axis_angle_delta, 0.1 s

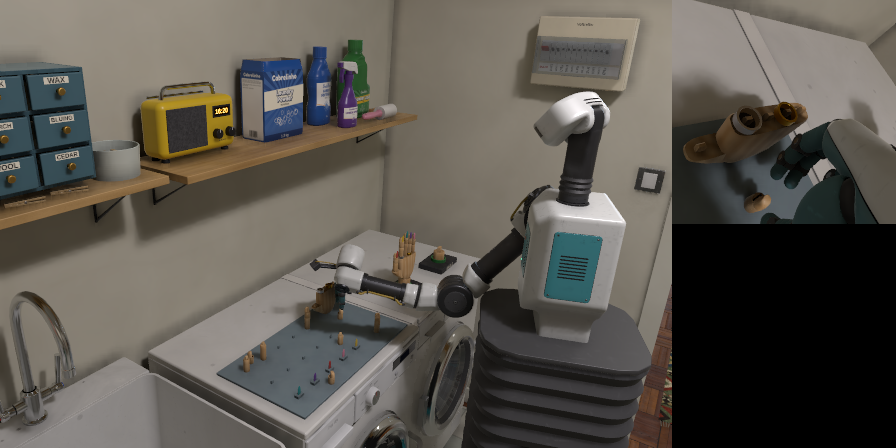R 563 -269 921, 0 0 -100, 31 -95 0, 29, tips 15 25 124, 24 69 126, 6 69 125, -10 40 66, -21 39 59. Base. Camera 219 1227 1761, 22 -91 -35, -97 -25 3

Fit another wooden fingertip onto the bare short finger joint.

position: 0.1 -0.1 -0.6; gripper: 2.9; thumb: 0.0 0.0 0.0; index: 0.0 0.0 0.0; middle: 0.0 0.0 0.0; ring: 0.0 0.0 0.0; little: 0.0 0.0 0.0
base: 0.0 0.0 0.0
